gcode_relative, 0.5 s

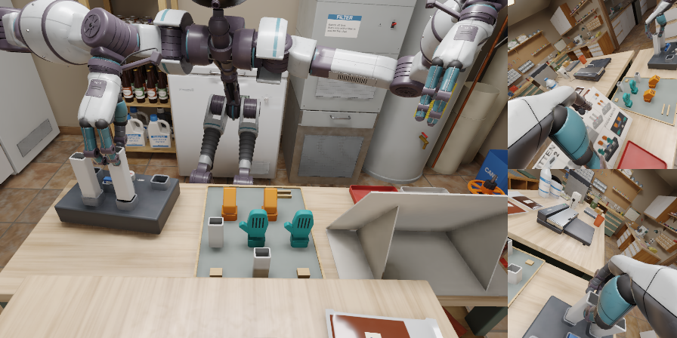R 763 -111 223, 0 0 -100, 100 -3 0, 22, tips 22 35 153, 34 77 155, 9 78 154. L 621 574 354, 1 0 -100, -91 42 0, 119, tips 22 14 152, 30 -130 154, 6 -130 154. Base. Camera 1287 248 608, -80 -7 -59, -12 99 5

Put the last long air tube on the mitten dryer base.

T1 G91 G1 X0.1 Y-0.2 Z-21.1 A0.0 B0.0 C0.0 S7.3
